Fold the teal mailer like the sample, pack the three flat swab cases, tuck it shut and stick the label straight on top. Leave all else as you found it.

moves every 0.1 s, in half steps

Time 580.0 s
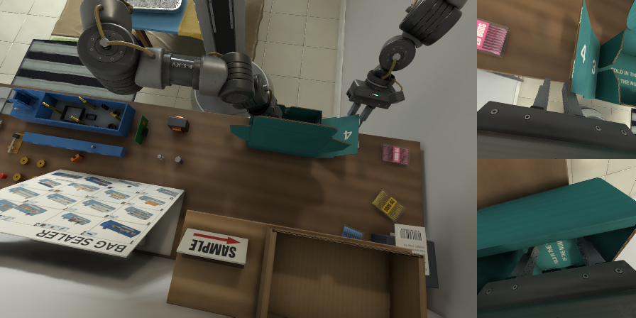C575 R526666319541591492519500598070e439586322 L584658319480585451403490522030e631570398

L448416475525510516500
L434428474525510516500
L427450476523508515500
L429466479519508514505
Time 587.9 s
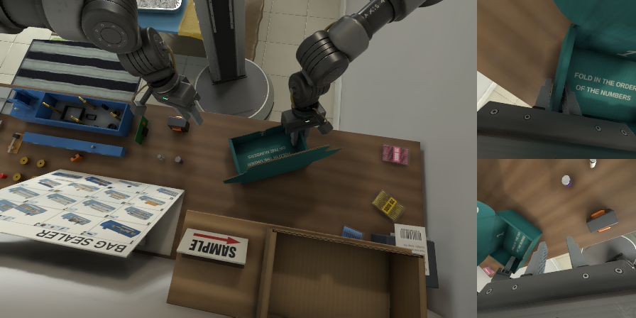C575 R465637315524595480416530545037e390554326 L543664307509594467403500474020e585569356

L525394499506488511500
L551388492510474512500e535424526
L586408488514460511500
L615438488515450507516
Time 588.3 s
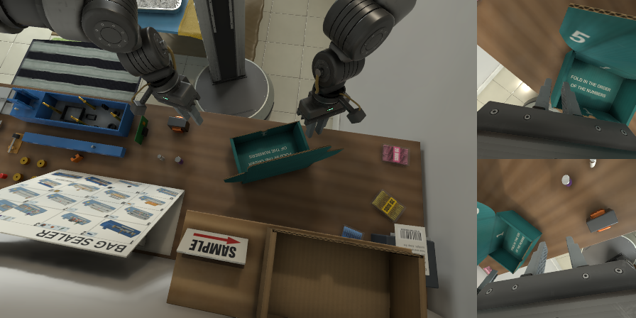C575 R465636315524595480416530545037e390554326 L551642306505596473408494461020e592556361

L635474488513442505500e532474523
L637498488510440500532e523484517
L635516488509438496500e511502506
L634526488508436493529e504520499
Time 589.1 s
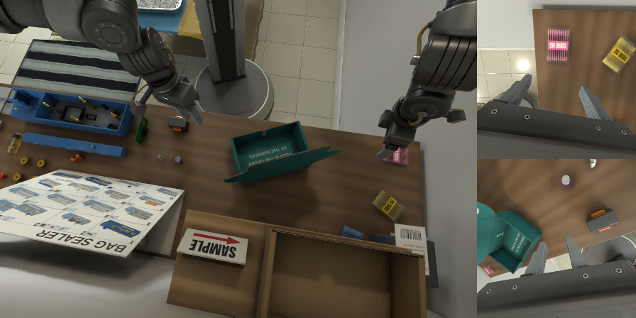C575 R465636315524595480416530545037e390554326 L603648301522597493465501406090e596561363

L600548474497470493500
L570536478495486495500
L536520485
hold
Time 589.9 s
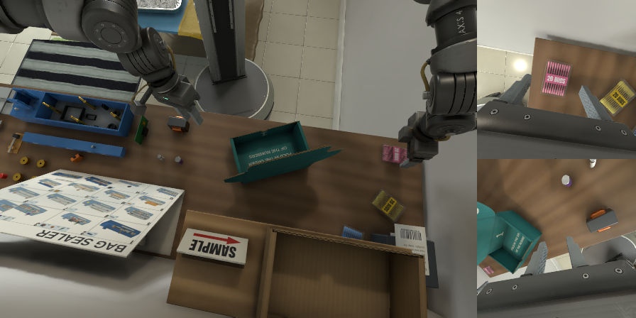C575 R465637315524595480416530545037e390554326 L618655297525597494478500403090e590571359

hold
R500498502 L500500502
R498498502
hold
hold
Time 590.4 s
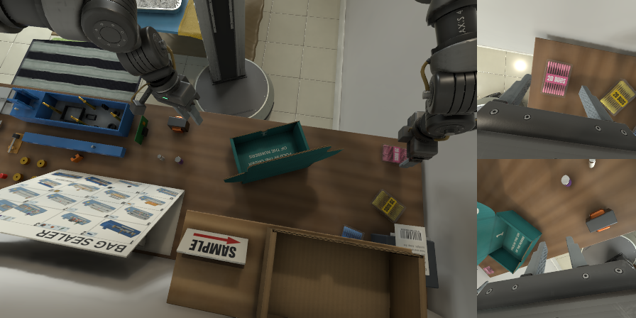C575 R465636315524595480416530545037e390554326 L618655297525597494478500403090e590571359

hold
L509528498500500500496
L515552497
L515564497500500500496
L513548495500500500496
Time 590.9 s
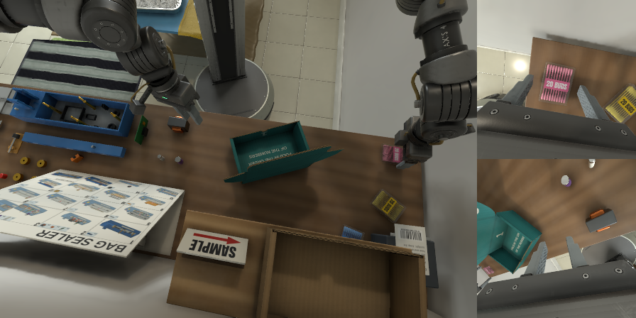C575 R465636315524595480416530545037e390554326 L620663296525597494478500402083e586578357

L507528497500500500496
R500500502 L502510498500500500496
L500500500500500500496
L500500500500500500496
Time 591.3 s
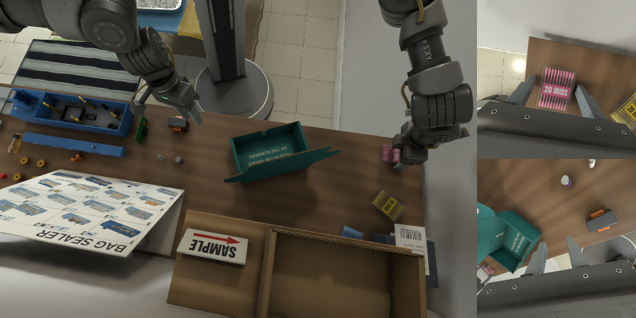C575 R465636315524595480416530545037e390554326 L621666296525597494478500402075e582583356

L500500500500500500496
L500500500500500500496
L500498500500500500496
L500498500500500500496
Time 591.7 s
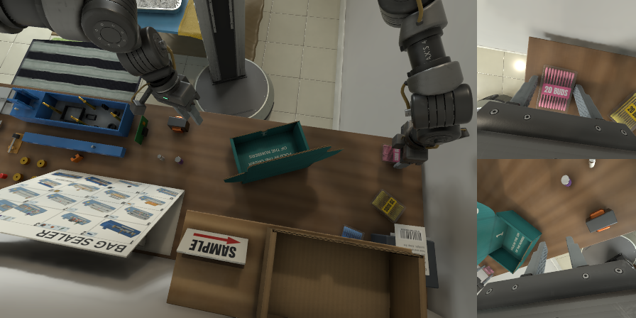C575 R465637315524595480416530545037e390554326 L621666296525597494478500402067e582583356

L500500500500500500496
L500500500500500500496
L500500502500500500496
L500500502500500500496
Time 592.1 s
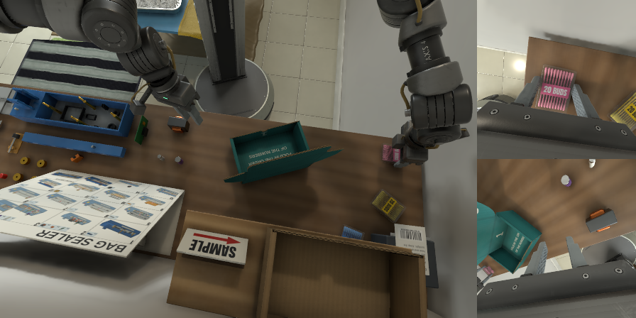C575 R465637315524595480416530545037e390554326 L621666296525597494478500402060e582583356

L502500500500500500496
hold
L500500500
L496496501
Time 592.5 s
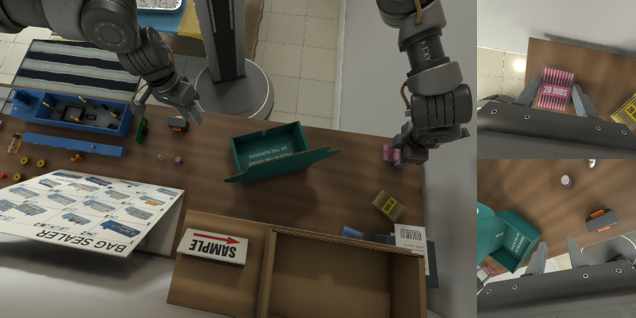C575 R465637315524595480416530545037e390554326 L621666296525597494478500402059e582583356

L486478507502498498500
L471456512503496497500
L442430522503494497500
L415416533502490498500e550402523
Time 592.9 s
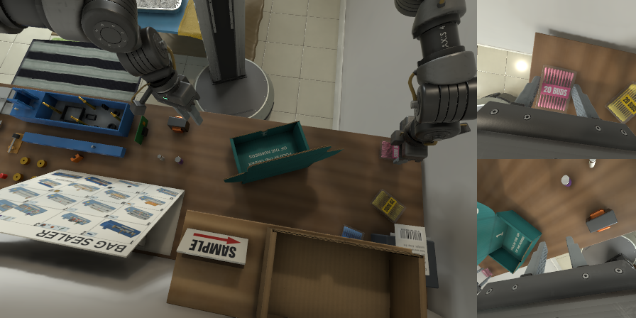C575 R465637315524595480416530545037e390554326 L615660298527596496480502402059e588574358

L398410538499488504500e538396522
L391418542498486508500e519400518
L385428541496484511500e508408518
L379434540495484513500e495412515
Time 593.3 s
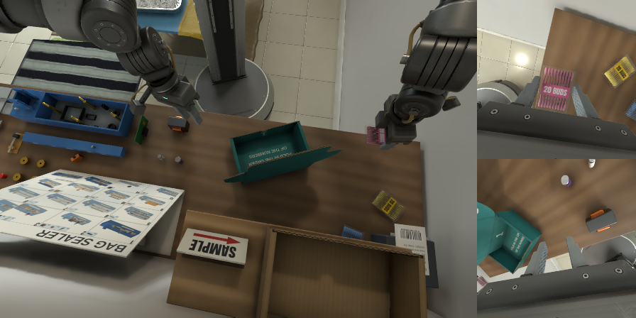C575 R464637315524595480416530545037e390554326 L595644305524597496488499401059e594555362

L372444534493482513500e484430509
L367452529493482513500e467440499
L363470518496480511500e450462485
L361484507498480510500e434482474
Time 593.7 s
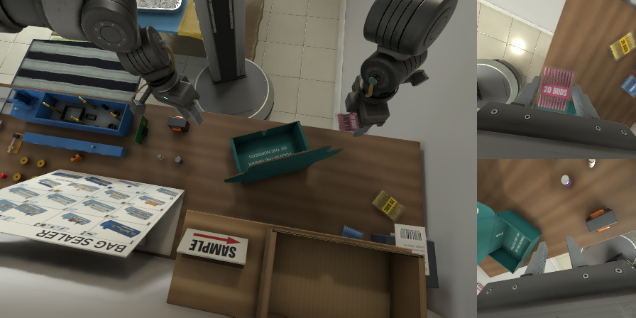C575 R465636315524595480416530545037e390554326 L574635310518598493498494400059e589543363

L360508493501478506500e404496461
L365528479504476501500e375514453
L375546465508476493500e343538448
L386558459511478488500
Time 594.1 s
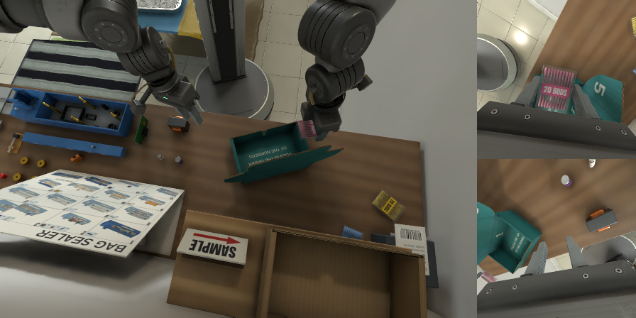C575 R465636315523595480416530545037e390554326 L545638307518598498516495401059e566546354

L416554464511484486500
L444540474509488488500
L476520487
L493508496
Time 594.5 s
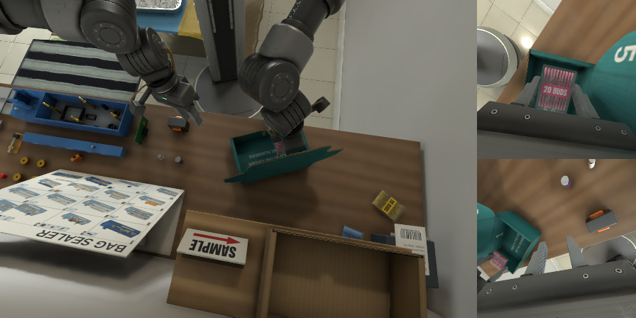C575 R464637315524595480416530545037e390554326 L532646302525597506524500403059e540558350

hold
hold
hold
L500532500
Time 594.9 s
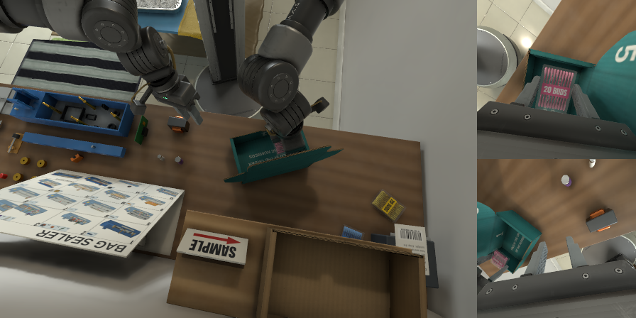C575 R465637315524595480416530545037e390554326 L533646302525597506524500403059e540558350

L500566500
L500588500
L500582498
L500562500
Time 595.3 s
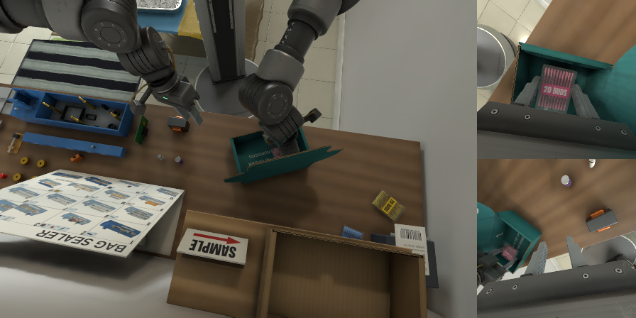C575 R465637315524595480416530545037e390554326 L533660301525597506524500403059e538569349

L500538502500500500511
L500516500
L500506500
hold
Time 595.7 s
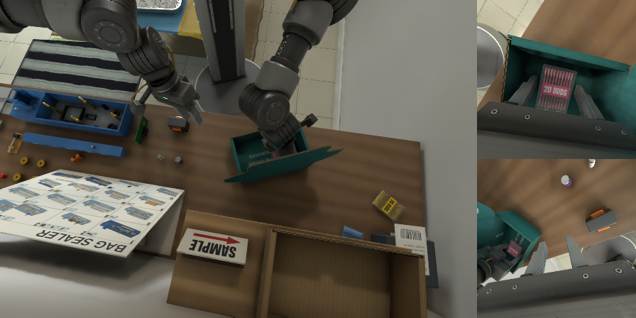C575 R465636315524595480416530545037e390554326 L533665302525597506524500403070e537573350

hold
hold
L502466498491512496500
L504430499481524494500
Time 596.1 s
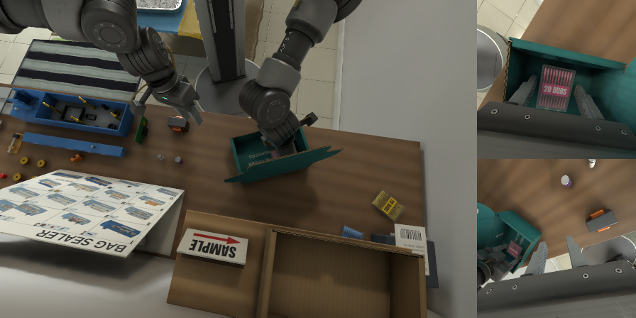C575 R464637315524595480416530545037e390554326 L533662301527596502520497402070e538571349

L511390504473528494500e589372507
L518376520474524497500
L531384554482512498500
L541408586492500500500e593398536
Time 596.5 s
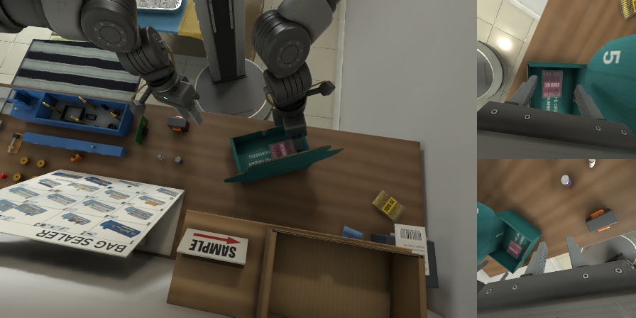C575 R464636315524595480416530545037e390554326 L537640307528595483507481402070e556548352

L547442616502488502500e583412540
L545472632511482504500e574440536
L541494642520478504500e570472527
L536504639525480505500e563492522
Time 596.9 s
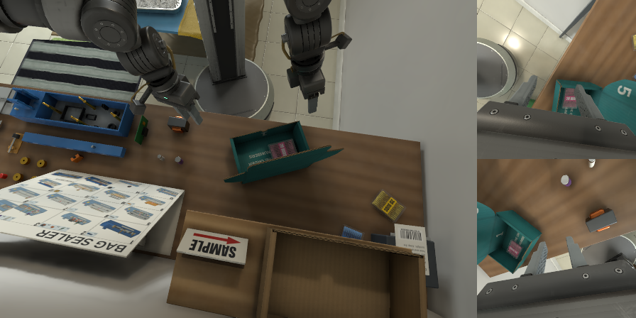C575 R465636315524595480416530545037e390554326 L544634328527596490516485402070e571535359

L524508616528484504500e546500514
L515506585524490503500e522494511
L506504548516494501500e503492505
Le498494502
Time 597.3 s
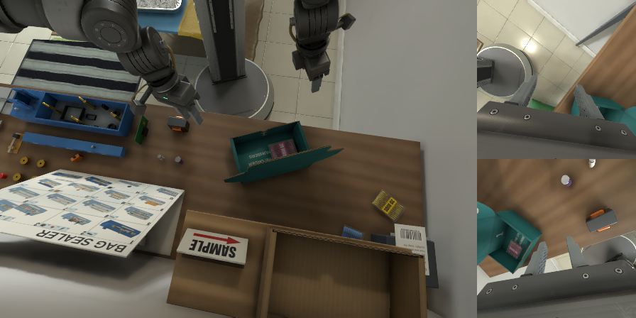C575 R465636315524595480416530545037e390554326 L548635346525597505524499403070e577534362

hold
hold
hold
hold
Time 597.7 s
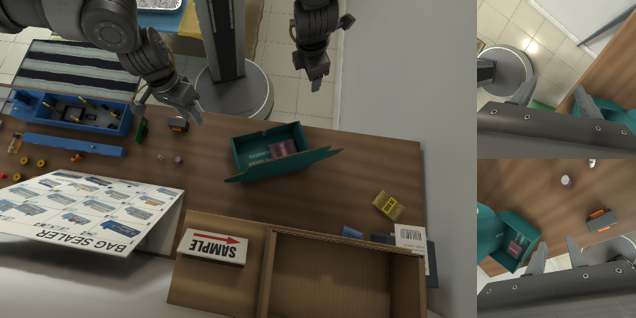C575 R465637315524595480416530545037e390554326 L548636346525597506524500403070e577533361

B501500499
B508500489
B520499471
L497502495 B532499453
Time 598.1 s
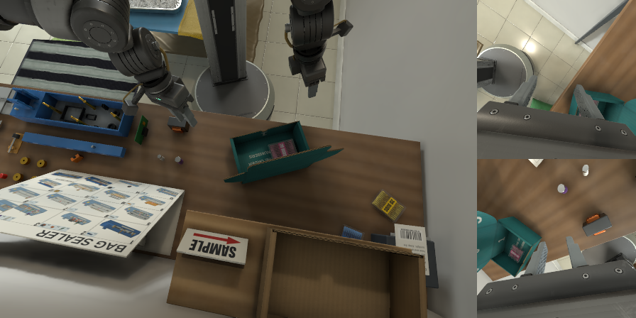C575 R459636312522595478418530549037e387554326 L544635339525597504519499402070e575533355

R494506491 B537498447
L495502493 B535498451
R498500502 B524499464
B510500486
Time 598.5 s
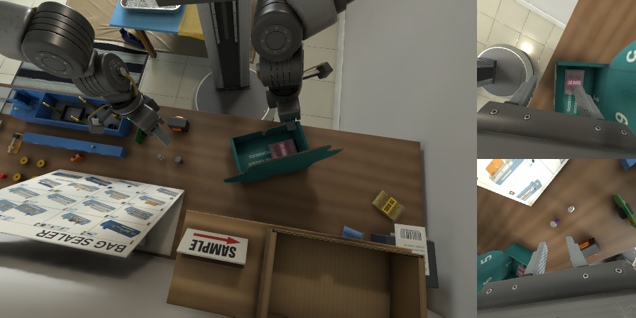C575 R443637301520595477425530559037e373554327 L531636317526597502507501400070e563534329

R508492512 L508494512
hold
R504498501
L497504495
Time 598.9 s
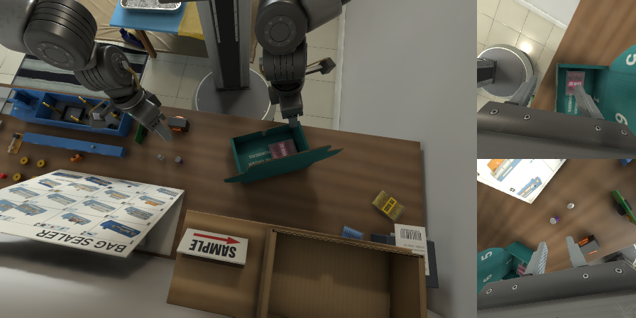C575 R445636303520595476425530559037e373554326 L532635319526597502507500400070e563533329

hold
hold
hold
hold
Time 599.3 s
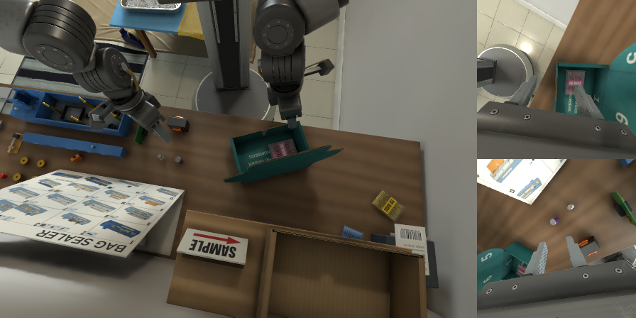C575 R445636303520595476425530559037e373554326 L532635319526597502507500400070e563534329

hold
hold
R500506500 L500506500
R502518502e500520500 L500520502e500520500
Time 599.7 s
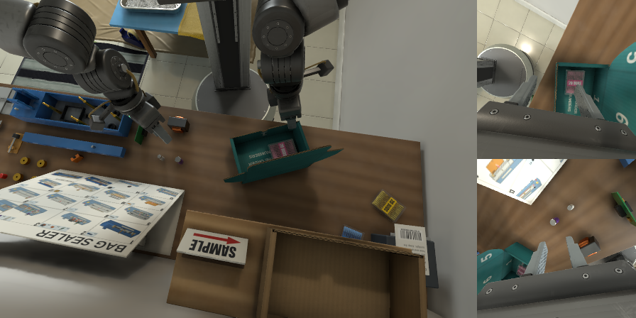C575 R444637303520595476425530559037e373554326 L532636319526597502507500400070e563534329

R502536502e500538500 L500538502e500538500
R500550500e500550500 L500548500e500550500
R498548498e500546500 L500546498e500546500
R498536500e500538502 L500536500e502536502
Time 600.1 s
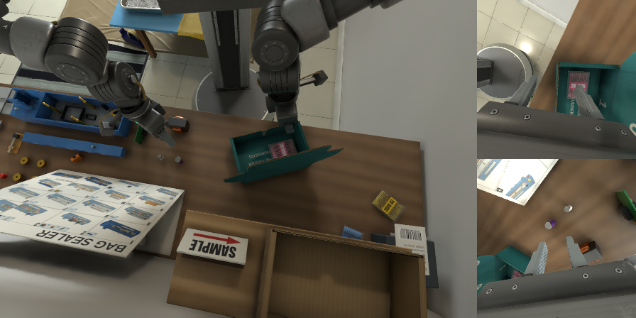C575 R444646303520595476425530559037e373562326 L532645319526597502507500400070e563542328

R500518500
hold
L500498500
hold
